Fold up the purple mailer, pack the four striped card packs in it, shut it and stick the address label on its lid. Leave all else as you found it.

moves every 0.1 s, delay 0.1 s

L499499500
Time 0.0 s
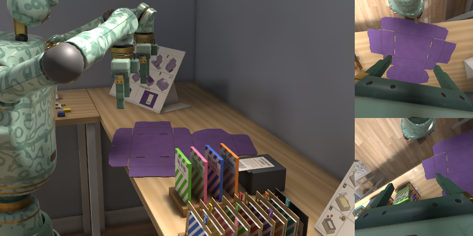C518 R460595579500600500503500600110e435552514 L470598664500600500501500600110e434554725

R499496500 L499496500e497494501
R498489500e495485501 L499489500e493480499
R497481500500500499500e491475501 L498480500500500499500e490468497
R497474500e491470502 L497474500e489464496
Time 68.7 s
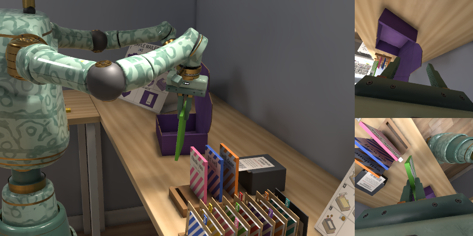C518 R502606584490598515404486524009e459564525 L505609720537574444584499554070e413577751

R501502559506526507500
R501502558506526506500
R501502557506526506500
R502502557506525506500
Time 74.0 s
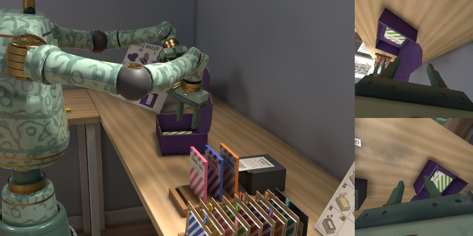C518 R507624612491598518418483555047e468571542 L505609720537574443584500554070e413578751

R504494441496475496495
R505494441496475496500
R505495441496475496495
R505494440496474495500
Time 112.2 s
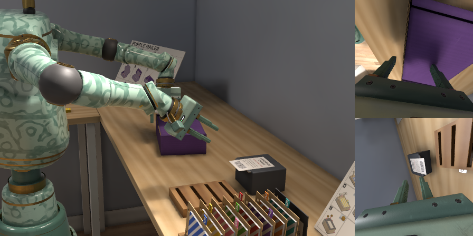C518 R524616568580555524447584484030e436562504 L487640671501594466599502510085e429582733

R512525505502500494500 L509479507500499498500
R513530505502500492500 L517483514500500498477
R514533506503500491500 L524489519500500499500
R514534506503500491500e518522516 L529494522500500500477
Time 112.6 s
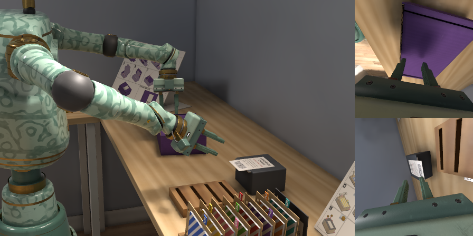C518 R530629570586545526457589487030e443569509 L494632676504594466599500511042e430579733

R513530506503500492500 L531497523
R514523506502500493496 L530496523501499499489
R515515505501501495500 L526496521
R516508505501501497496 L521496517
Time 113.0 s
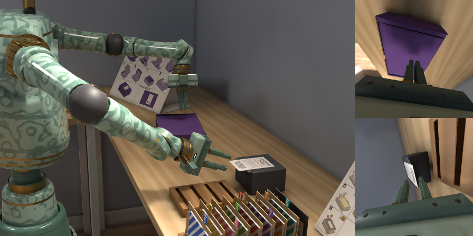C518 R537639573590535527466594489026e449577515 L506631686504594466599500511005e435577726

R516504505501500498500 L512498509
R514502504501500498500 L504500503500500500500
R508500502 L500500500
hold
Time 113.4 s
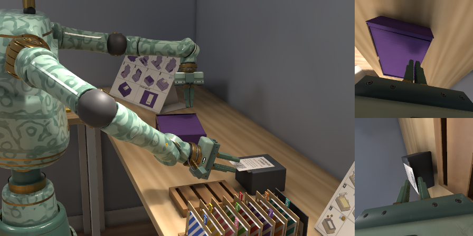C518 R543641575591533527469594491022e452580519 L509631688503594466599501511005e437576723

hold
R499500500500500500478
hold
hold
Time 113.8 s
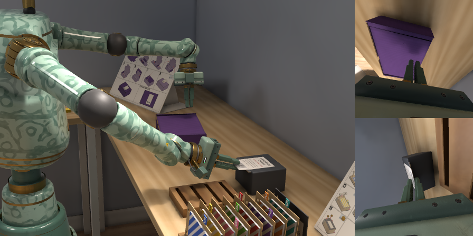C518 R543639575591532527470595491000e452580519 L509631688504594466599500511005e437576723

R499505500
R499504500
R501497501
R502490501499500503500
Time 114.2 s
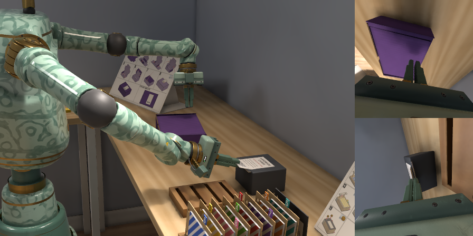C518 R543639575591532527469595491000e452580519 L509631688503594466599500511005e437576723

R503482501
R501479500
R493476498500500501500
R484473496e488482485
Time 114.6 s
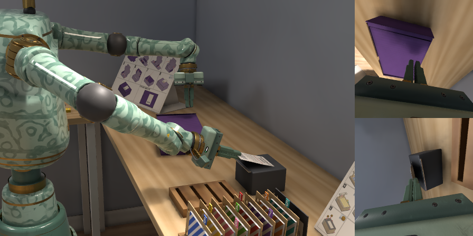C518 R543630575590534526467594490000e450574516 L509631688503594466599500511005e437576724

R480471495e485481483
R479471499
R478478512
R478486526500501500500
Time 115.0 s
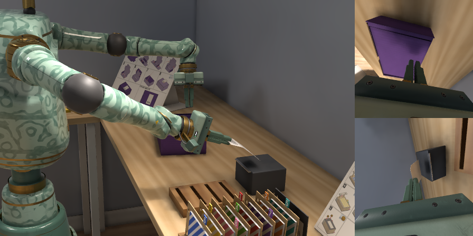C518 R533619575590534526467594491000e445568510 L509631688503594466599500511005e437576724

R480494536500502500500
R481501542500502500500
R482503544500502500500e525508525
R482503544500502500500e526509529
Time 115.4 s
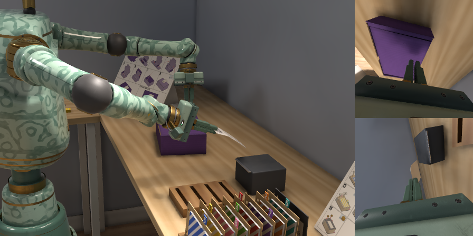C518 R525619592591535524466594491000e453571518 L509631688503594466599500511005e437576724

R482502544500502500500e525512532
R481502544500502500500e523515535
R482502543500502500500e521516538
R482503543500503500500e519519540
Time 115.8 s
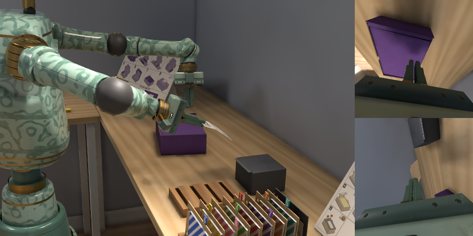C518 R517620611591535521466594492000e463576533 L509631688503594466599500511005e437576723

R482502543e515522542
R482501543500502500500e512521543
R481502543500502500500e509521546
R481502543500502500500e505522547
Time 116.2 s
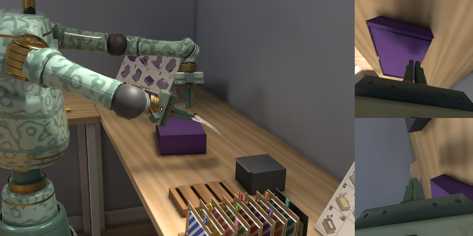C518 R510621630592535517466594493000e468586552 L509631688503594466599500511005e437576723

R481502544500502500500e501522547
R482502543501502500500e498520548
R482503543501502500500e495519547
R481503543500502500500e491517548
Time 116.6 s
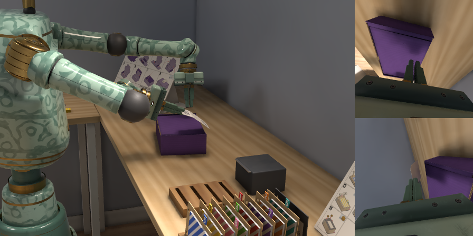C518 R502622649593535515466594495000e467595572 L509631688503594466599500511005e437576724

R481502542500502499500e488514547
R482502541500502500500e487511545
R485501533e488508536
R489500524500501500500e490504526
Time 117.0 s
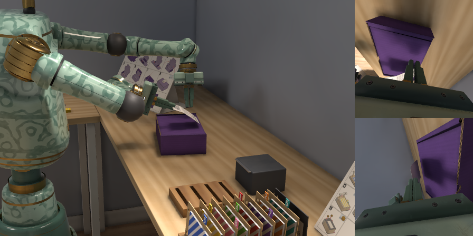C518 R495623667593535511466594495000e462600591 L509631688503594466599500511005e437576723

R494500513
hold
hold
hold
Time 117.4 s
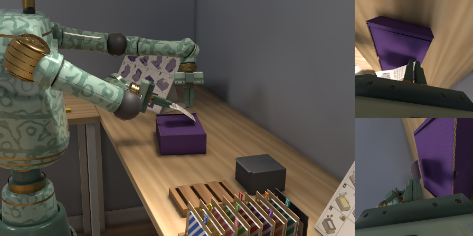C518 R493623670593534511466594496000e460600595 L509631688503594466599500511005e437576723

hold
R501507496
R502515492 L499499498
R499518493500500498500 L501501491
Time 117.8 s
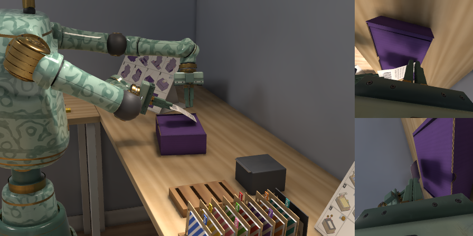C518 R494627669593534511466594496000e460601593 L509631688504594466599500511005e437576723

R495516497501500496500 L502504482
R493515499501500496500 L503506474
R493515499500500496500 L503507470500499500500
R494515499500500495500 L503508473
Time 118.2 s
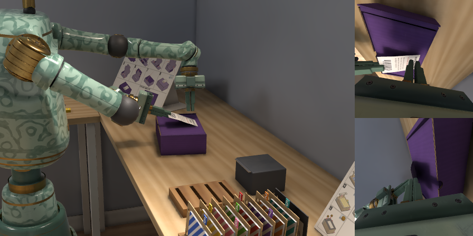C518 R492634668595529511471596496000e458605593 L511633678504594466599501512005e439578717

R494513499501500495500 L503510480
R496507500 L502512489
L500513495
L499514499
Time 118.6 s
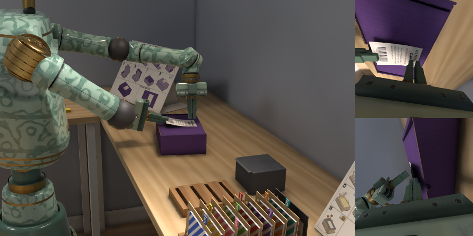C518 R490637668596524512476597497000e456607594 L512639672504594466599501512005e441580712

L500513500
L500507500
hold
L500506500
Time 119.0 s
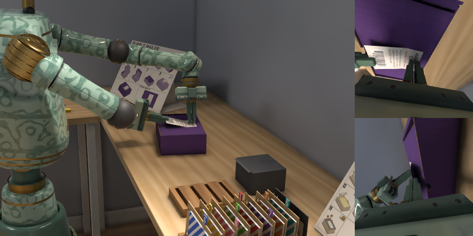C518 R490637668596524512476597497000e456607594 L512641672504594466599500512005e441581711

hold
R499499500500500500513
R499498499 L500505500
R497496499e501499500 L500504500
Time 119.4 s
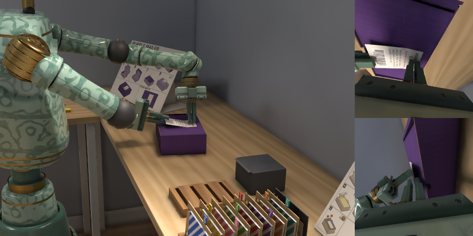C518 R490637667596524512476597497013e456607594 L512641672504594466599500512004e441581711

R487497498e497504500
R475498497e490513499
R473503496e486517499
R477510497e486516500 L498504500
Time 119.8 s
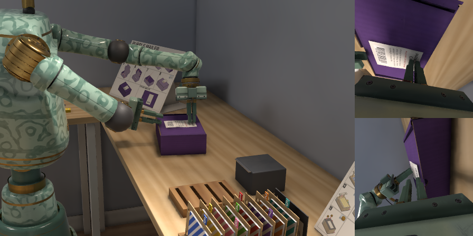C518 R482637666596524512476597497013e453611593 L512641672504594466599500512005e441581711

R488517499e491510502 L489504499
R499520500e496503503 L478504497e490503527
R503513501 L469505497
L465505497
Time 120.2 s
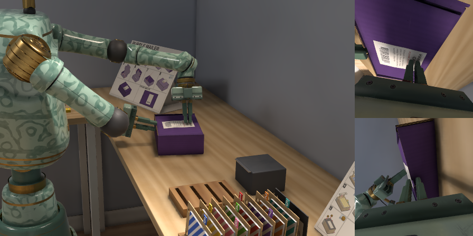C518 R479643666596524512477597497014e450614594 L505641671505594466599499513006e437582721

L463506496
L463506496
L466505496
L472505497
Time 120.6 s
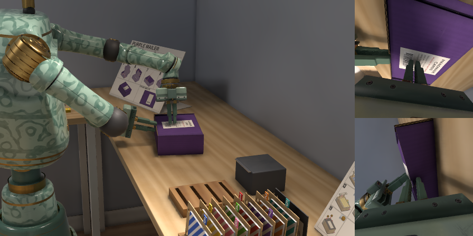C518 R479643666597523512477597497014e450614594 L491641669506594466599498513006e430583732

L483505498
hold
hold
hold
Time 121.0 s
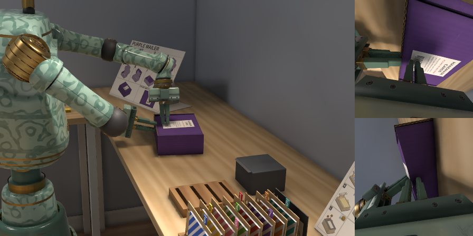C518 R479643666597523512477597497014e450614594 L487641669506594466599499513005e429584734

R500492500500500501504 L497495503
R498482498500500501514 L496485507500500501504
R502473491500500503500 L498474512
R509471483500500505513 L499471517500499500518
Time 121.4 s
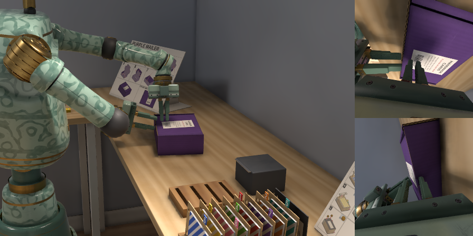C518 R479637664596526512474597497028e451614592 L486636672505594466599499513009e428580736

R518471475501500506500e519486473 L501472526500497499500
R524472470501500507513e522482467 L503474536499495497519
R526472468500500508500e521480464 L503474542498495497500
R525472468500500509511e518479465 L502475543499495497517
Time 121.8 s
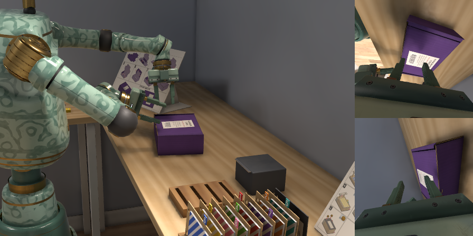C518 R488624652592537512464593497054e460607578 L487624687510593465598496519045e421574745

R524473469500500509500e515478466 L503476540499495497500
R522476471500500507505e512478469 L503478536499495497508
R517481477500500506500e508481476 L502482530499496497500
R512486485500500504500 L501488521500497498500
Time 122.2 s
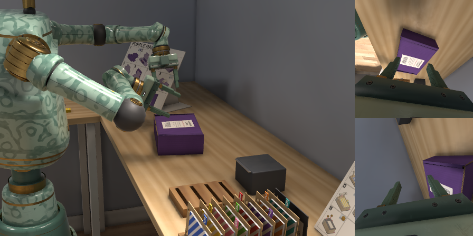C518 R498614640587547512453588497070e466597564 L488614702517592465596492526070e413570752

R506492492 L500494511
hold
hold
R500500500
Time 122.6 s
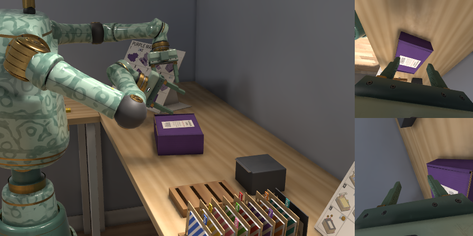C518 R499612638587548512452587497070e466595562 L488613705518592465596491527070e412569753

hold
hold
hold
hold
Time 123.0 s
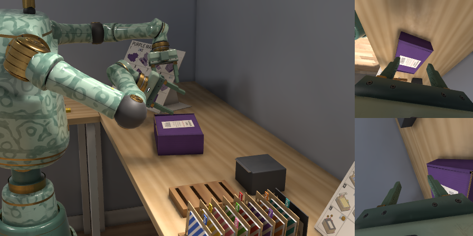C518 R500612638587548512452588497070e466595562 L488613705518592465596491527070e412569753

hold
hold
hold
hold
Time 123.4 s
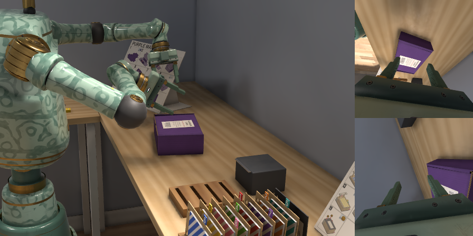C518 R500612638587548512452588497070e466595562 L488613705518592465596491527070e412569753

done
